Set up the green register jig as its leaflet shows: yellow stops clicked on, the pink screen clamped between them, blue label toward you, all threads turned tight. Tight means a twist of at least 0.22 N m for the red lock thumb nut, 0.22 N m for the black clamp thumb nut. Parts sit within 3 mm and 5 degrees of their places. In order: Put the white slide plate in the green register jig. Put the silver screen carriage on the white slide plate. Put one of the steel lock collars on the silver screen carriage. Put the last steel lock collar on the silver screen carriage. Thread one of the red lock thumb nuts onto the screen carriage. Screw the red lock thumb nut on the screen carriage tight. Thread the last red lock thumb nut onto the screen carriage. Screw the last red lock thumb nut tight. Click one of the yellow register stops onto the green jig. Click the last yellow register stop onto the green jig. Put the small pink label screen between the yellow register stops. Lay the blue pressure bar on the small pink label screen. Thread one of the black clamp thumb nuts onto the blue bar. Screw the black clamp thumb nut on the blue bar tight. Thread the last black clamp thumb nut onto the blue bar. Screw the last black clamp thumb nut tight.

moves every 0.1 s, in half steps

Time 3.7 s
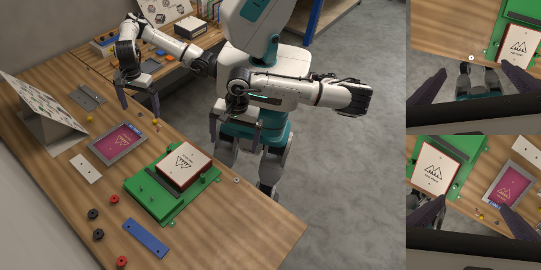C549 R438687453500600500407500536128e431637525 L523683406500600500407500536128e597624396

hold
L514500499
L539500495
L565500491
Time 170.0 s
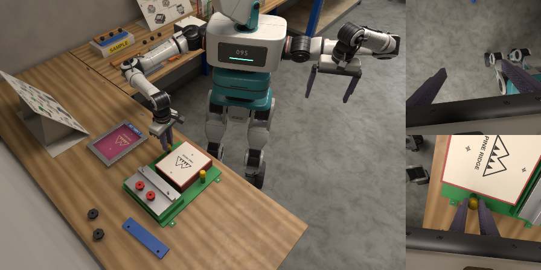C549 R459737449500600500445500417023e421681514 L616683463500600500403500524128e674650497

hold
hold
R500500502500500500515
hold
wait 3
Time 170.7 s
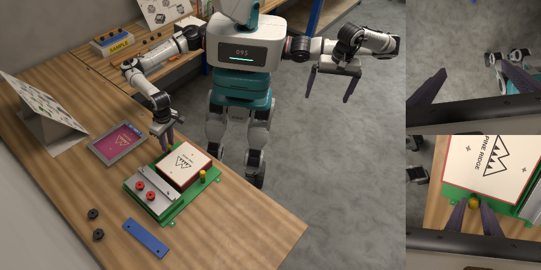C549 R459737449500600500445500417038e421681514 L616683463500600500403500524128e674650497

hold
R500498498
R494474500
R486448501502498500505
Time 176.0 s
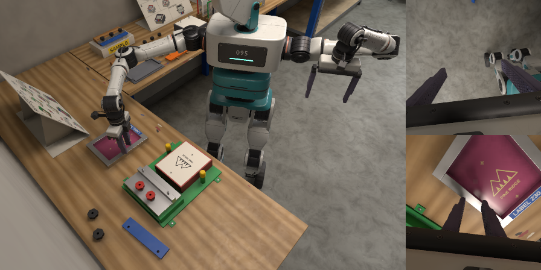C549 R411745455500600499517501599038e413677530 L616683463500600500403500524128e674650497

R500502500500462500500
R500504500502462500500
R500504502502464500500
R500502500500464500500
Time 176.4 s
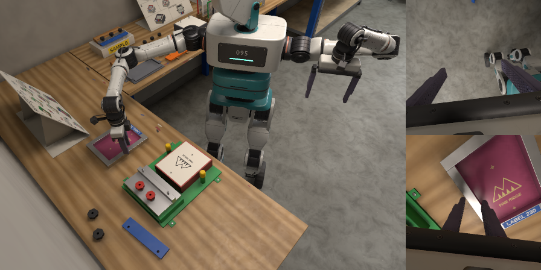C549 R411746455500600500488500599038e413677530 L616683463500600500403500524128e674650497

R500502500500464500500
R500502500500464500500
R500502500500462500500
R500502500500462500500
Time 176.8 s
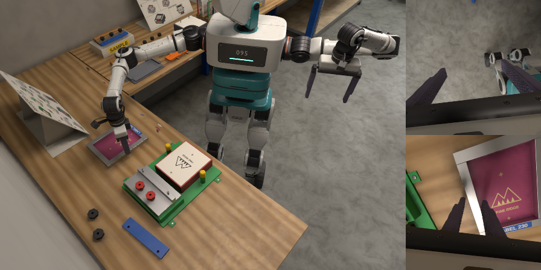C549 R411746455500600500460500592038e413677530 L616683463500600500403500524128e674650497

R500504500500464500500
R500504500500464500500
R500502500500464500500
R500502500500464500500
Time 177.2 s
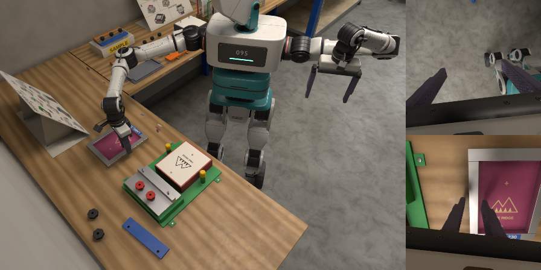C549 R411747455500600500436500577038e413677530 L616683463500600500403500524128e674650497

R500506500500468500500
R500522500500480500500
R500532500
R500524500
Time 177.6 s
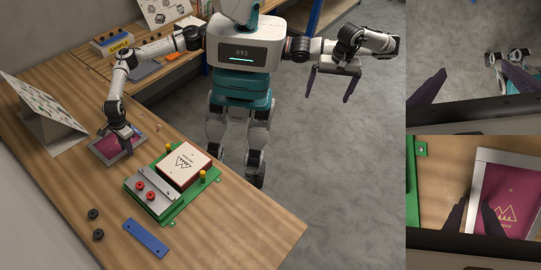C549 R411752455500600500427500568038e413679530 L616683463500600500403500524128e674650497

hold
hold
R500498500500500500462
hold
R500500500
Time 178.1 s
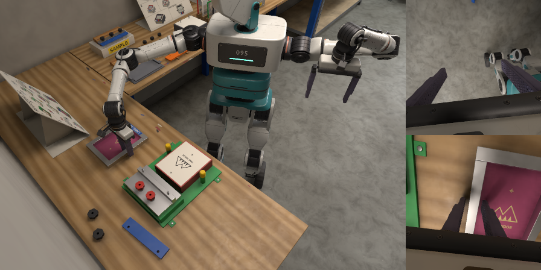C549 R411752455500600500427500569029e413679530 L616683463500600500403500524128e674650497

hold
hold
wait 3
R500476500
R502448500
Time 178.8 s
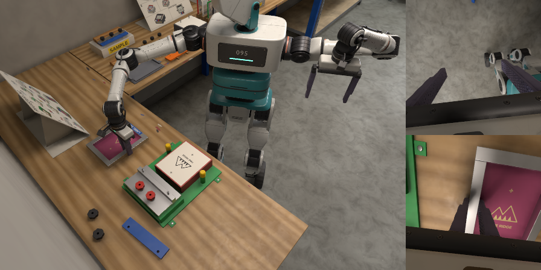C549 R411750455500600500427501568021e413679530 L616683463500600500403500524128e674650497

R506420497
R515406493
R534404481
R553416468
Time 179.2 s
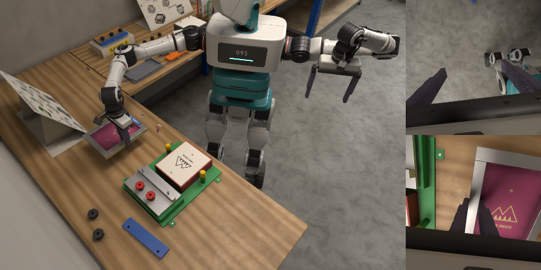C549 R415731453501600499427501569021e413673528 L616683463500600500403500524128e674650497

R572440458
R586464451
R593484447
R593496447
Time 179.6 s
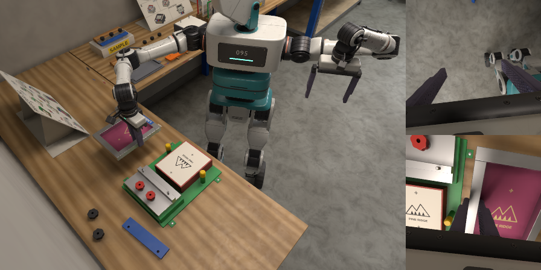C549 R433722442500600500427500569021e419671515 L616683463500600500403500524128e674650497

R593500447
R595498446
R595498446
R593498445
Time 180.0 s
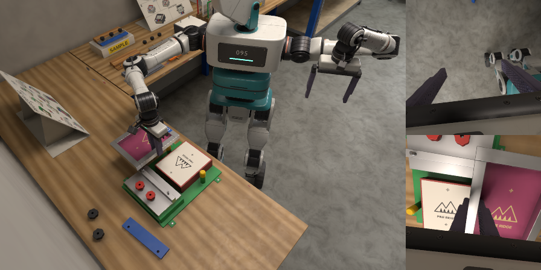C549 R454722430500600500427500569021e430671500 L616683463500600500403500524128e674650497

R593498447
R595500448
R595502446
R591506447
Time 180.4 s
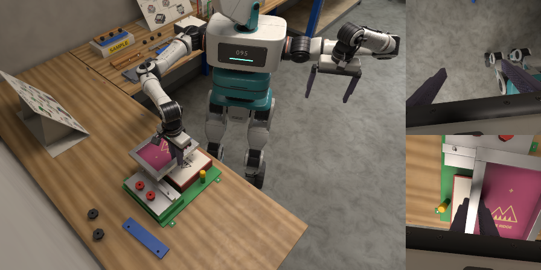C549 R475723418501600500427500569021e447669487 L616683463500600500403500524128e674650497

R572524460
R548540474
R521536486
R504518496
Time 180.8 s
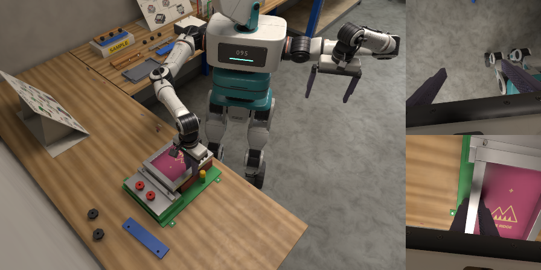C549 R486730412500600500427500569021e458671481 L616683463500600500403500524128e674650497

hold
R500500502
R500498500502500502500
hold
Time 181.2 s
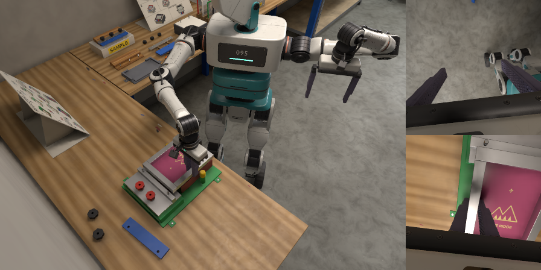C549 R486730411500600500427500569021e458672481 L616683463500600500403500524128e674650497

hold
hold
R498500502
R496504502
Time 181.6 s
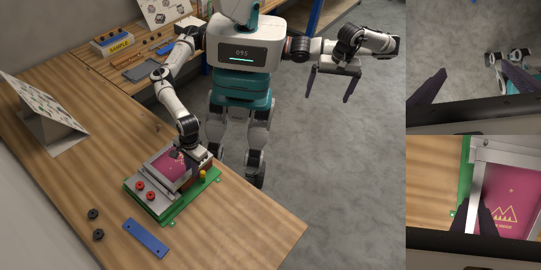C549 R486731412500600500427500569021e458672481 L616683463500600500403500524128e674650497

R496506502
R498508500
R498510500
R500510500
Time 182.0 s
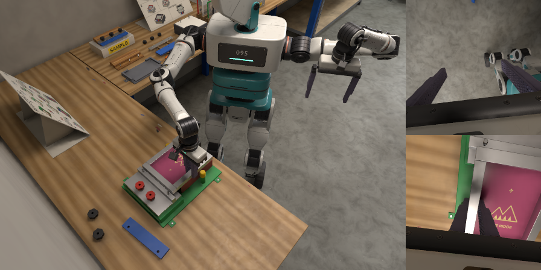C549 R485733411500600500427500569021e458673481 L616683463500600500403500524128e674650497

R500508502
R500508502
R500510500
R500510500
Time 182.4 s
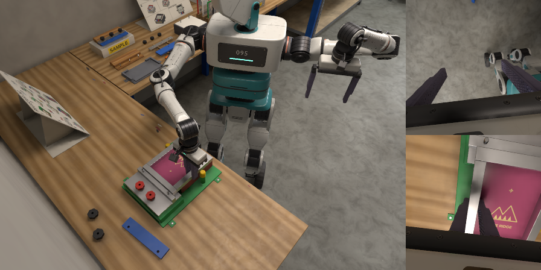C549 R485735411500600500427500569021e458674481 L616683463500600500403500524128e674650497

R500510502
R500510502
R498510500
hold
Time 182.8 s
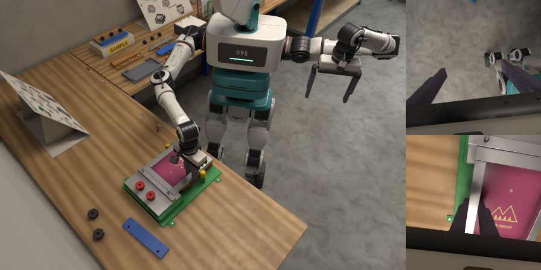C549 R485738411500600500427500569021e458675481 L616683463500600500403500524128e674650497

R500500500
hold
hold
R500502502500500500514
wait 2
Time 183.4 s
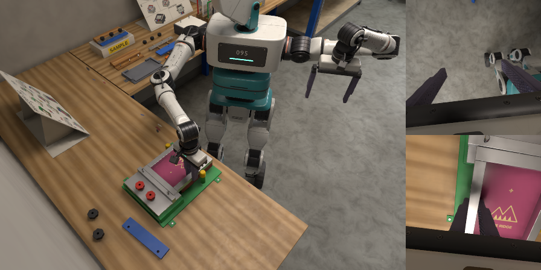C549 R485738412500600500427500569030e458675481 L616683463500600500403500524128e674650497

hold
R500490500
R498464500
R490442505500510500510
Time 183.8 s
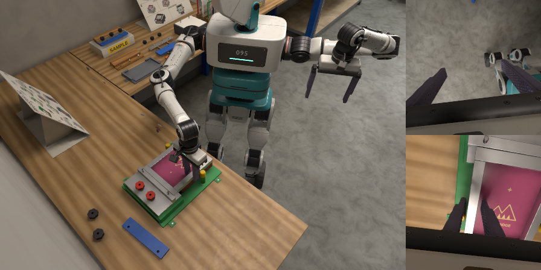C549 R485734412500600500427500569035e457673481 L616683463500600500403500524128e674650497

R464436521500532500500
R439446535500550500510
R422468544500558500500
R416488547500562500511
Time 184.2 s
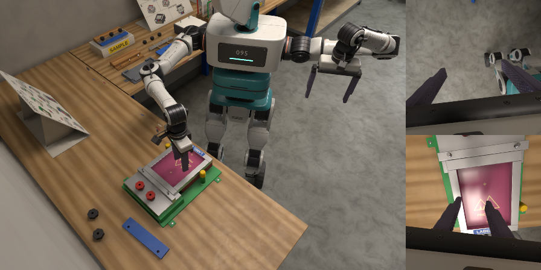C549 R473723418499600499454501589055e445670487 L616683463500600500403500524128e674650497

R414498549502564498500
R411500551502564498507
R411500551500562500500
R411500551500562500500
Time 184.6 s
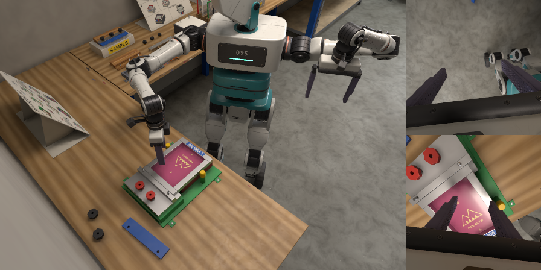C549 R454723429500600499501501600073e430671500 L616683463500600500403500524128e674650497

R412500549502564500500
R412502549502564500500
R412504549500562500500
R412504549500562500500
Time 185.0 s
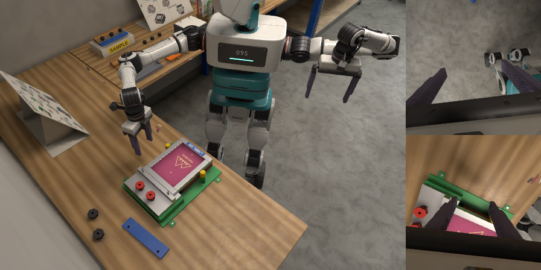C549 R434723440500600499548501588073e420672513 L616683463500600500403500524128e674650497

R414504549500564500500
R418508547500556500500
R430512540500540500500
R452512528502524500500
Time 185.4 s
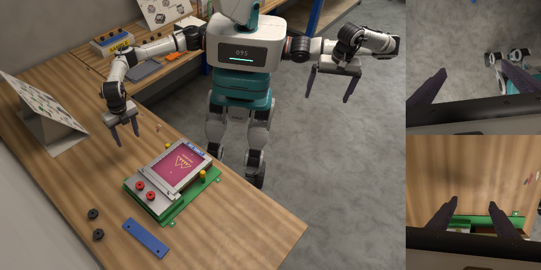C549 R416725451500600499579501561073e414673525 L616683463500600500403500524128e674650497

R477506512502510500500
R494502501
R500500500500500500500
hold
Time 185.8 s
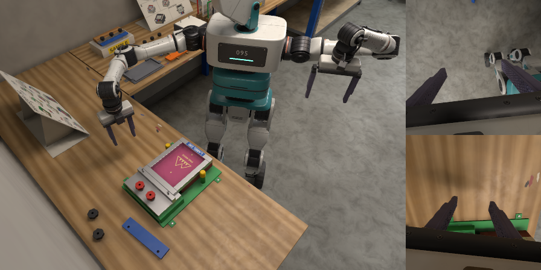C549 R414726452500600500582500557073e414673526 L616683463500600500403500524128e674650497

B502500501
B510500507
B522500516
B535501524
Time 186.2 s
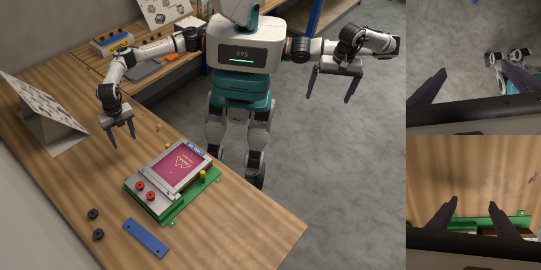C549 R415725445500600499580500559073e413673519 L617683461500600500402500521128e674650496

R502504494 L500502496 B546501531
B554502537
B559502541
R500500498 B562502542
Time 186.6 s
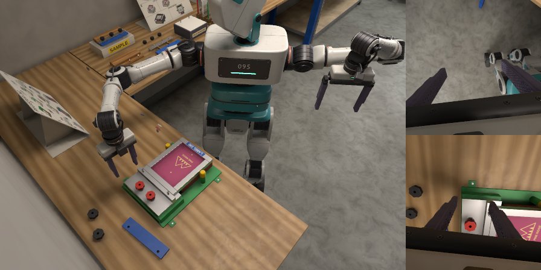C549 R423726408500600500573500568073e413673482 L622683446500600500401500511128e675650487

B561502542
B557503540
B550502535
B541501529
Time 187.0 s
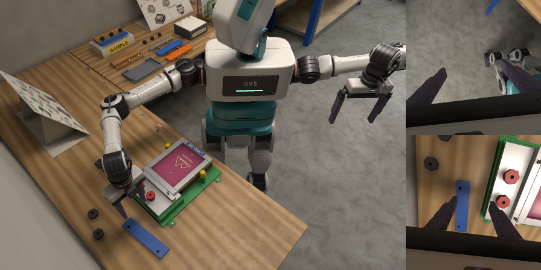C549 R437726369500600500565500576073e419673440 L630683430500600500400500498128e677650478

B530501521
B518501513
R498498504 L500500502
hold
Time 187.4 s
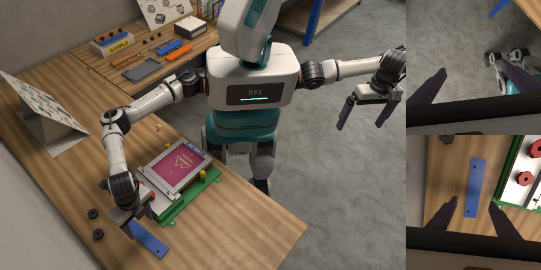C549 R444726355500600500561500579073e422673426 L634684425500600500400500494128e679650475

hold
hold
hold
hold
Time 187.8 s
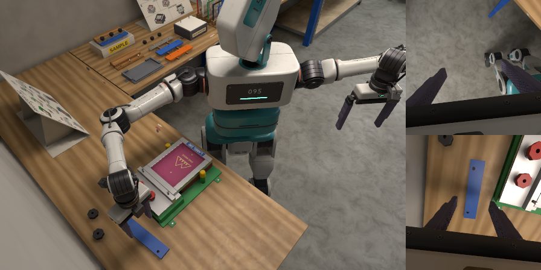C549 R443726356500600500561500579073e422673427 L634683425500600500400500494128e679650475

hold
R500526500500500500486
R500554500
R498574500
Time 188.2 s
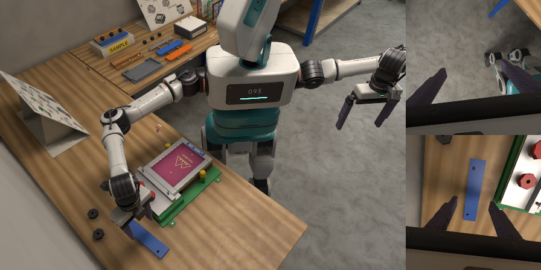C549 R443732356500600500561500579073e421675427 L634683425500600500400500494128e679650475

R498580500
R500574500
R502562500
R500546500498498500500
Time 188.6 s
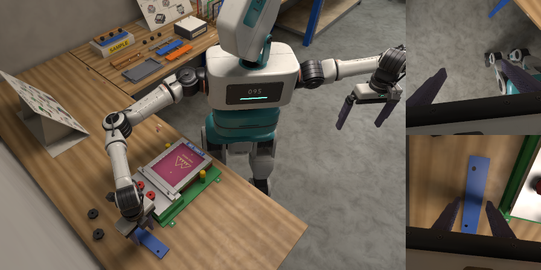C549 R443748356500600500561500579059e422680428 L634683425500600500400500494128e679650475

R500532500
R500516500500500500500
R500506500
hold
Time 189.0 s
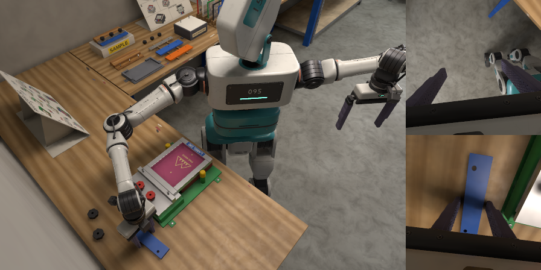C549 R443752356500600500561500579059e422682428 L634683425500600500400500494128e679650475

R498500500500500500460
R500500500500500500460
R500500500500500500460
hold
R500500500500500500460
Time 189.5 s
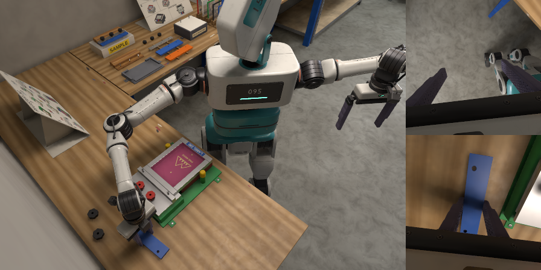C549 R443752356500600500561500579043e422682428 L634683425500600500400500494128e679650475

R500500500500500500490
R500500500500500500490
R500500500500500500490
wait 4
R500474500
R500446500
R502418504
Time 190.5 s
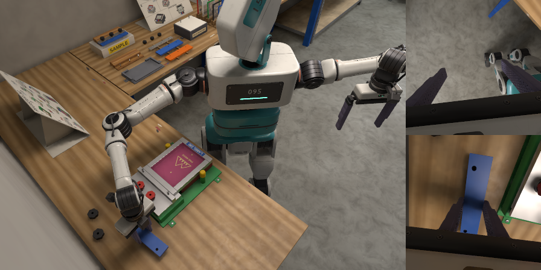C549 R443745356500600500561500579043e421680428 L634683425500600500400500494128e679650475

R505400514500502500500
R507398533500506500500
R510408551500506500500
R512430575500504500500
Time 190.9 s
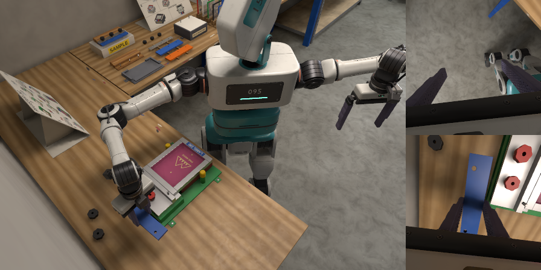C549 R445724365500600499563501577043e418674432 L634683425500600500400500494128e679650475

R516452594502506498500
R519476606502506498500
R519492610502506500500
R519502610
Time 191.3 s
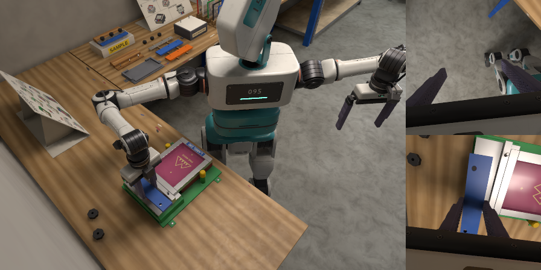C549 R448719385499600498566502575043e410671448 L634683425500600500400500494128e679650475

R519510606502504498500
R517528586502504498500
R513542561504504498500
R507536531
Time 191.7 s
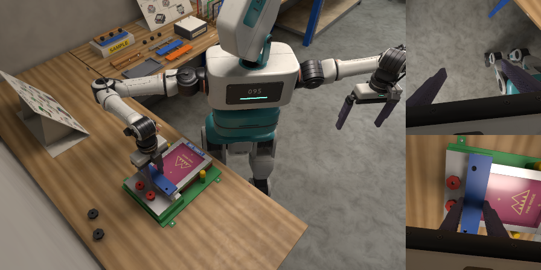C549 R452726404499600500569501573043e406668462 L634683425500600500400500494128e679650475

R503520508
R500506502
hold
hold
hold
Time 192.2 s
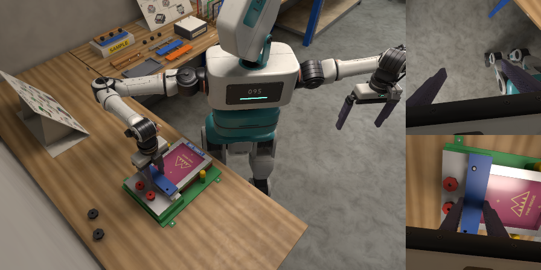C549 R452728405500600500569500573043e406668464 L634683425500600500400500494128e679650475

R500500500
R502502500
R502504502
R500508502
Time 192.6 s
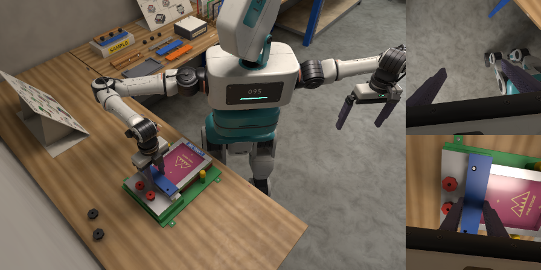C549 R452728405500600500569500573043e406668464 L634683425500600500400500494128e679650475

R500510500
R500510500
R500510500
R500510500
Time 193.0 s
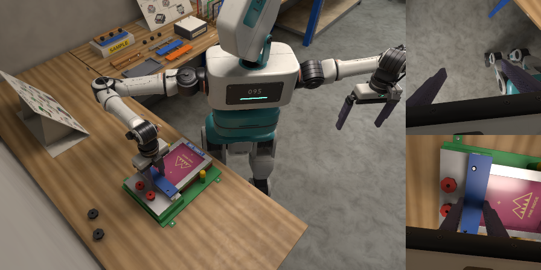C549 R452731405500600500569500573043e406668464 L634683425500600500400500494128e679650475

R500508500
R500508500
R500510500
hold
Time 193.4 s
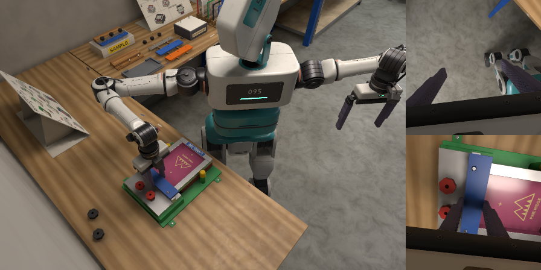C549 R452733405500600500569500573043e406668464 L634683425500600500400500494128e679650475

R500502500
hold
hold
R500502500500500500515
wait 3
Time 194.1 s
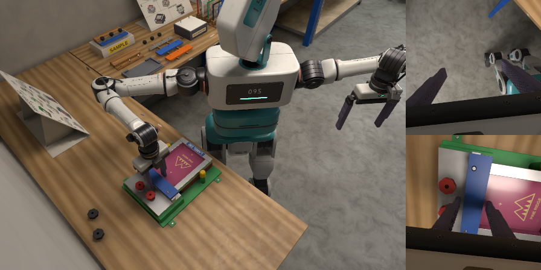C549 R452734405500600500569500573058e406668464 L634683425500600500400500494128e679650475

R498494500
R490478495
R475466490498496500500
R455474480498482500500
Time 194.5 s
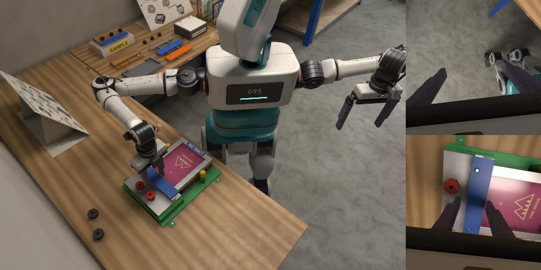C549 R449729404500600500568500574058e406667465 L634683425500600500400500494128e679650475

R440486475500470500504
R436496473502464500500
R436498471500462500506
R436500471500462502500
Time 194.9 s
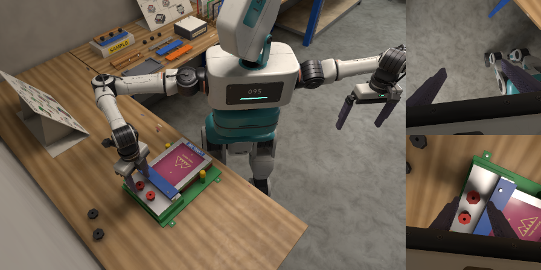C549 R436728398501600500547500588064e406667467 L634683425500600500400500494128e679650475

R434500472500462502500
R434502470498462502500
R434504470498462502500
R436506473500462502500
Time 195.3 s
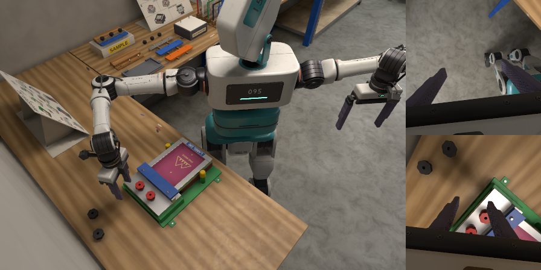C549 R421728391500600500519500598064e406667465 L634683425500600500400500494128e679650475

R436506473500462502503
R436508473500462502500
R436510473500462502500
R436514471498462502500
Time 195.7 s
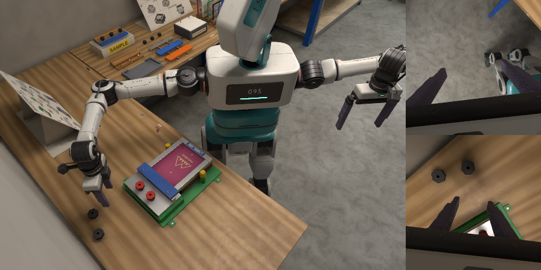C549 R407730385500600500490500600067e406669460 L634683425500600500400500494128e679650475

R436518473498462502500
R440526473500462502500e506506470
R448534476500466502500e507506468
R461540483498474502500
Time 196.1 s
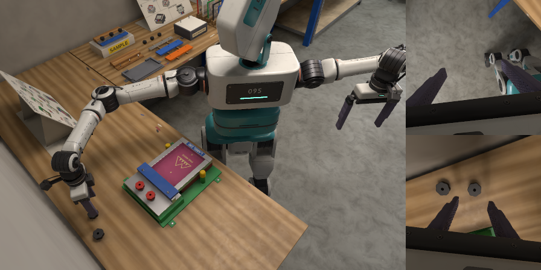C549 R394736380501600500463500593067e408671453 L634683425500600500400500494128e679650475

R477538490498484502500
R490522495
hold
R500500500
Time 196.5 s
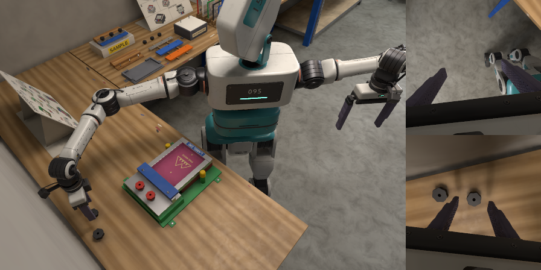C549 R391741378500600499457501590067e409672452 L634683425500600500400500494128e679650475

R500500500500500500500
hold
hold
R500506500500484500486
